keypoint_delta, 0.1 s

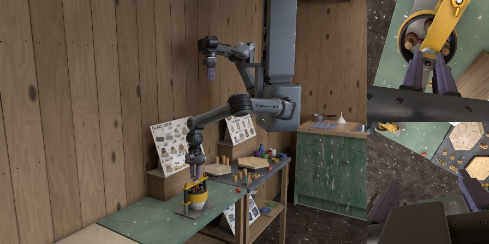R 160 81 1817, 0 100 0, -4 0 100, 94. L 50 585 1556, 0 100 0, -93 0 37, 20. Base. Camera 774, 0 18 98, 100 2 0

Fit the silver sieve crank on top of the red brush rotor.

R500500500 L500507500519499493482499507 B500500500
